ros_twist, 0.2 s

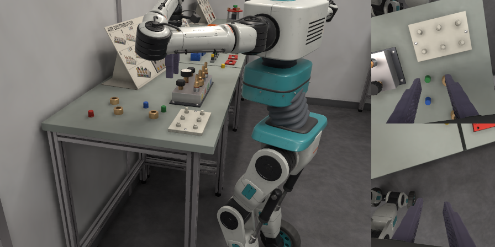R 299 -399 1028, 0 0 -100, -5 -100 0, 40. L 331 261 1029, 0 0 -100, -30 95 1, 47. Base. Camera -396 1185 1390, 53 -73 -43, -81 -59 2

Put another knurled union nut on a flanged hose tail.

right_twist: {linear: {x: 0.000, y: 0.000, z: 0.000}, angular: {x: 0.00, y: 0.00, z: 0.00}}
right_gripper: {position: 0.040}
left_twist: {linear: {x: 0.036, y: 0.046, z: -0.093}, angular: {x: 0.00, y: 0.00, z: 0.51}}
left_gripper: {position: 0.054}
cmd_vel: {linear: {x: 0.000, y: 0.000}, angular: {z: 0.00}}
